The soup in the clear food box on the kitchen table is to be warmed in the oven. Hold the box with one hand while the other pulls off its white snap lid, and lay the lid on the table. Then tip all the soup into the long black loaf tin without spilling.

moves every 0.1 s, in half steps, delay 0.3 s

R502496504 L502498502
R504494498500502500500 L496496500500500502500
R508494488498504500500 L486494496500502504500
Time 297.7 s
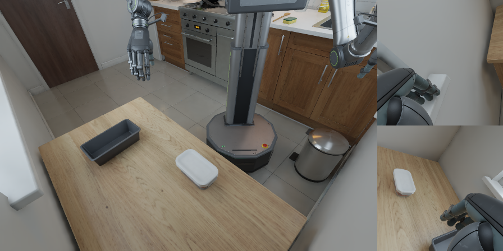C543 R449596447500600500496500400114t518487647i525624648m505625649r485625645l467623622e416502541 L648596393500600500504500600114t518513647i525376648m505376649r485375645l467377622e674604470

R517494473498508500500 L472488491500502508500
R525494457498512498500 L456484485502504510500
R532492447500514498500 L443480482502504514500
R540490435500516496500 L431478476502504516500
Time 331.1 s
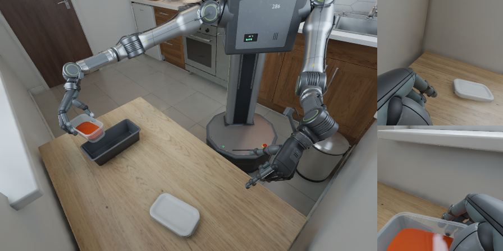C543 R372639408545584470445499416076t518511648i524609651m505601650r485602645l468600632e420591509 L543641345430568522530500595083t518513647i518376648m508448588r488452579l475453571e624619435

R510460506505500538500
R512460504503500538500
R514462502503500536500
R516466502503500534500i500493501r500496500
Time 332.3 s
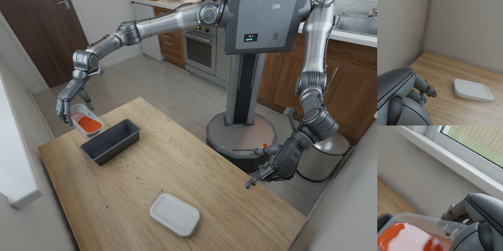C543 R374627409496597477451478416076t518511648i524608651m505601650r485601645l468600632e416579526 L543641345430568522530500595083t518513647i518376648m508448588r488452579l475453571e624619435

R524482501503500532500
R526484499503500532500
R526486499505500532500
R526486499505500532500
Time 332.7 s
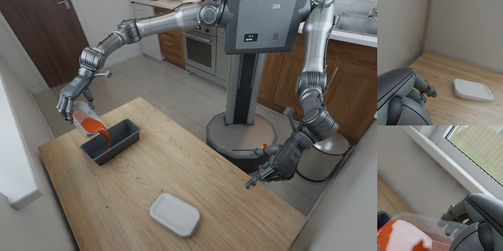C543 R376624409479596480455472415076t518511648i524608651m505601650r485601645l468600632e415578527 L543641345430568522530500595083t518513647i518376648m508448588r488452579l475453571e624619435

R526488499505500532500
R528488499505500532500
R530492499505500532500
R530492499505500532500
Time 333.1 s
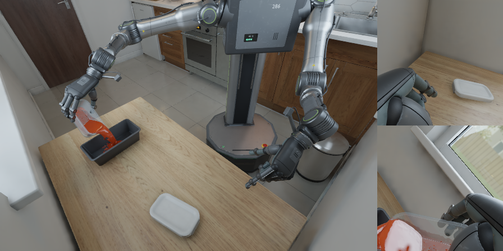C543 R379622408462591482461467414076t518511648i524608651m505601650r485601645l468600631e416581527 L543641345430568522530500595083t518513647i518376648m508448588r488452579l475453571e624619435

R532494497503500532500
R532496497503500532500
R534500499505500532500
R534502499505500532500
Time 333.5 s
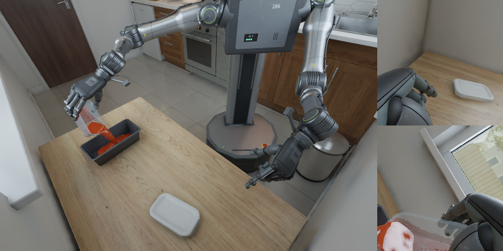C543 R383621408447583484467463413076t518511648i524608651m505601650r485601645l468600631e417588526 L543641345430568522530500595083t518513647i518376648m508448588r488452579l475453571e624619435

R536504497505500534500
R540506497505500538500
R542508497505500540500
R546508497507500544500
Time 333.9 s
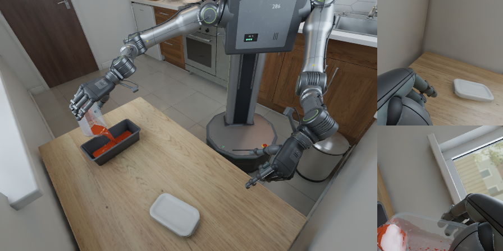C543 R387621407433573486474460412076t518511648i524608651m505601650r485601645l468601631e421599523 L543641345430568522530500595083t518513647i518376648m508448588r488452579l475453571e624619435

R548508495507500544500
R550508494507500546500
R548506495505500544500
R546504497505500542500
